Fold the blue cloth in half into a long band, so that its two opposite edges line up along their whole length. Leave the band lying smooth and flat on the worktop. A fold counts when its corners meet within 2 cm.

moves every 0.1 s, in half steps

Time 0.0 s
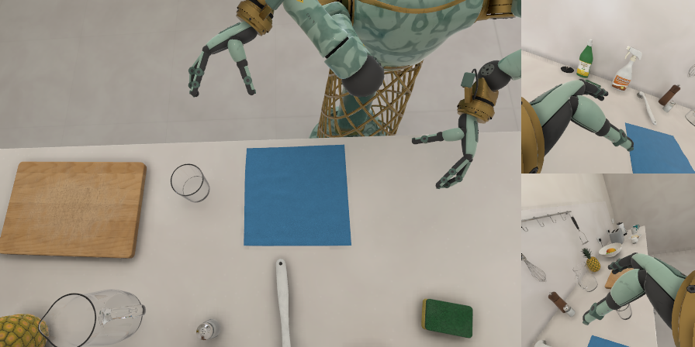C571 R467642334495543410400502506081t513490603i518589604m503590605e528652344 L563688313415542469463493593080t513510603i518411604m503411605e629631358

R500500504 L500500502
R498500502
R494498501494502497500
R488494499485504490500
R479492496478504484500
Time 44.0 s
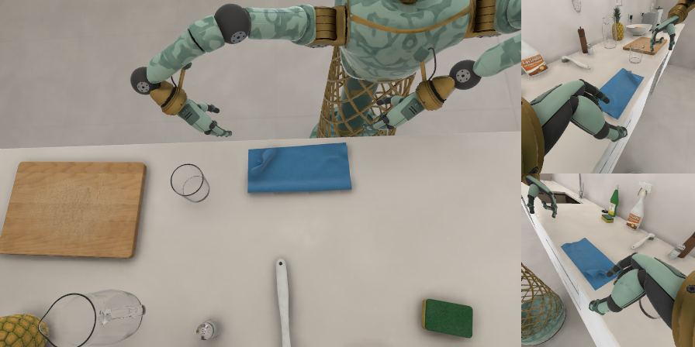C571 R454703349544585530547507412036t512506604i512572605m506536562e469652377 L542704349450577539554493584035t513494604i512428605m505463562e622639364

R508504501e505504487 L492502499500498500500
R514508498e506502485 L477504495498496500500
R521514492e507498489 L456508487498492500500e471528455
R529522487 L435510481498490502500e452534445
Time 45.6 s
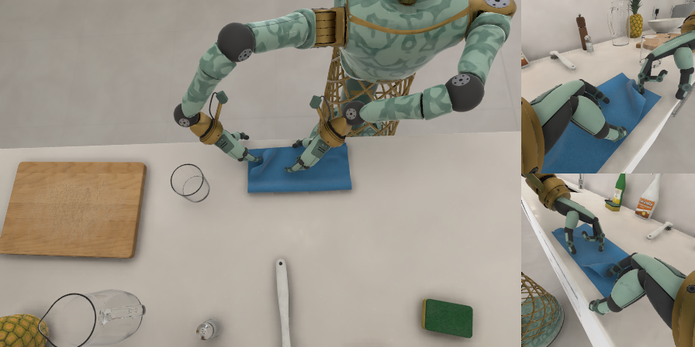C571 R469729341544585530547507412036t512506604i512572605m506536562e471655369 L495730334441578521533500594035t513494604i512428605m505463562e580674345

R502508504 L502514504e496524498
R502508502 L504510502e498520498
hold
hold
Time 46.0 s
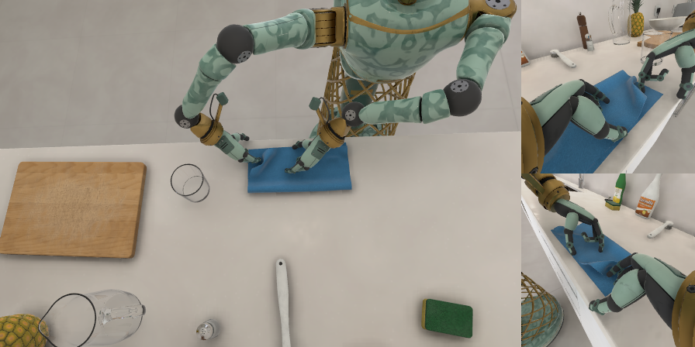C571 R469730341544585530547507412036t512506604i512572605m506536562e471657369 L495731334441578520532500595035t513494604i512428605m505463562e581678344

hold
R503500506 Li501500500
R499500508 L502502504
R495500513 Lt499499501
R492500517
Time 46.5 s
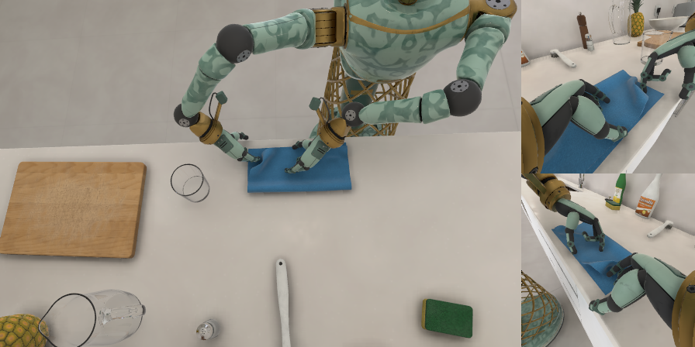C571 R468731343544585530547507412036t512506604i512573605m506536562e470657369 L495732334441578520532500595035t513494604i513428605m505463562e581678344

R488500519
R486498522i501499500
R484498522 L502502502t499501500i500501500
R486500520 Lt500497500i500506500m500500499
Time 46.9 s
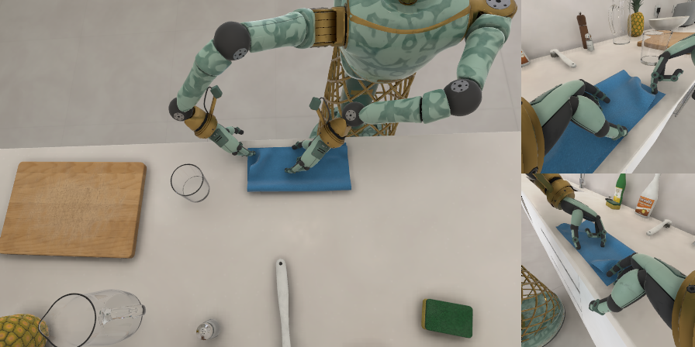C571 R465730347544585530547506412036t512506604i513572605m506536562e469658371 L495731334441578520532500595035t513493605i513428605m505463562e581678344

R492500515 Lt500492500i500510500m500500497
R497498508 Lt499490499i500511499
R501498506 Lt499492499m500500497
R502500504 Lt499494499i500505499m500500497
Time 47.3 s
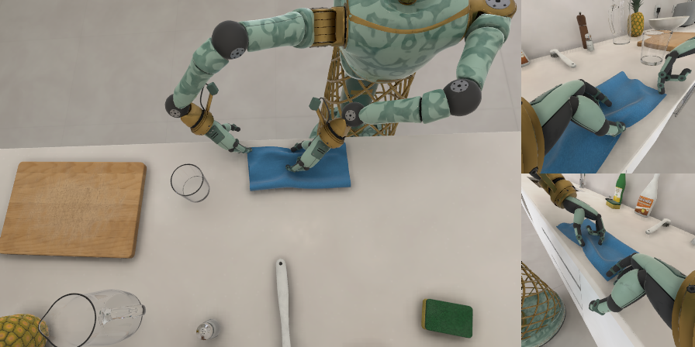C571 R463730349544585530547506412036t512506604i513572605m506536562e468658372 L495732334441578520532500595022t514486605i513439605m505463559e581678344

hold
Lt499498500m500500498
L502500504i499500501
Ri499500500 Lt498500500m501500500
Lt498504500i499496501m500500502
Lt499510500i500489500m500500504
